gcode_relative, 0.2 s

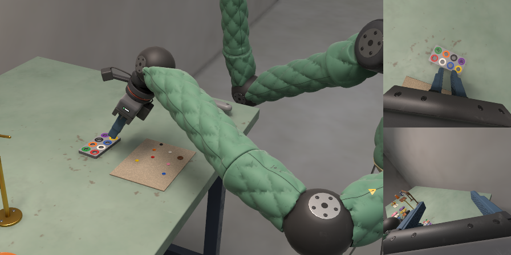R 540 -686 367, 98 -9 -18, -12 -98 -16, 110. L 788 -360 55, 36 -30 -88, -64 -76 0, 19. Camera 1101 671 683, -39 -78 -50, -90 42 5

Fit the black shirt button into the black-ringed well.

T1 G91 G1 X0.1 Y0.0 Z0.0
T2 G91 G1 X-39.9 Y9.0 Z-1.5 A0.2 B0.3 C-1.0 S18.5
